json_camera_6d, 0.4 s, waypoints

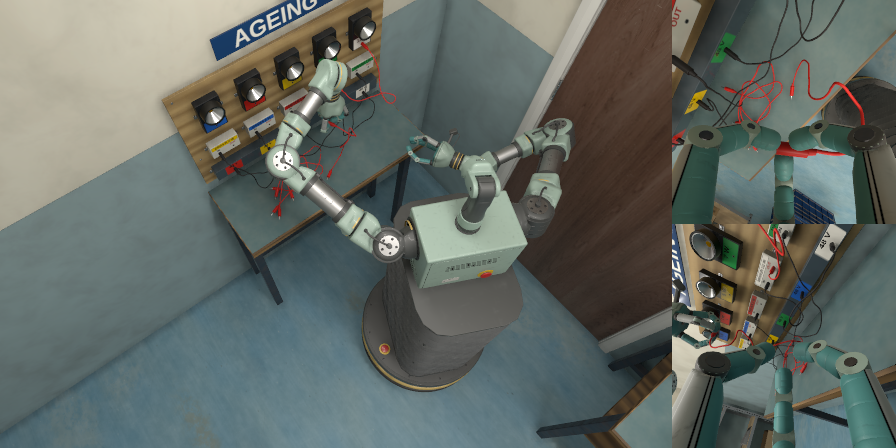R 269 -284 1641, -88 -40 24, -1 52 86, 21, tips 0 -19 147, 16 9 147, -16 9 147. L -24 -329 1520, -5 36 93, 97 -21 13, 11, tips 0 14 131, 11 -6 131, -13 -7 131. Base. Camera 2298, -3 -45 -89
{"right": {"position": [0.269, -0.284, 1.641], "rotation": [0.466, -0.755, 0.461, -0.007, 0.518, 0.855], "gripper": 0.021, "thumb": [0.000, -0.019, 0.147], "index": [0.016, 0.009, 0.147], "middle": [-0.016, 0.009, 0.147]}, "left": {"position": [-0.024, -0.329, 1.520], "rotation": [-0.242, -0.909, 0.339, 0.969, -0.210, 0.130], "gripper": 0.011, "thumb": [0.000, 0.014, 0.131], "index": [0.011, -0.006, 0.131], "middle": [-0.013, -0.007, 0.131]}, "base": [0.000, 0.000, 0.000]}

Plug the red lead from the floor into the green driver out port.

{"right": {"position": [0.179, -0.282, 1.643], "rotation": [0.469, -0.743, 0.477, -0.016, 0.533, 0.846], "gripper": 0.021, "thumb": [0.000, -0.018, 0.146], "index": [0.016, 0.010, 0.146], "middle": [-0.016, 0.009, 0.146]}, "left": {"position": [0.029, -0.316, 1.612], "rotation": [-0.182, -0.892, 0.413, 0.983, -0.169, 0.069], "gripper": 0.000, "thumb": [0.000, 0.012, 0.130], "index": [0.005, -0.006, 0.129], "middle": [-0.004, -0.003, 0.127]}, "base": [0.000, 0.000, 0.001]}
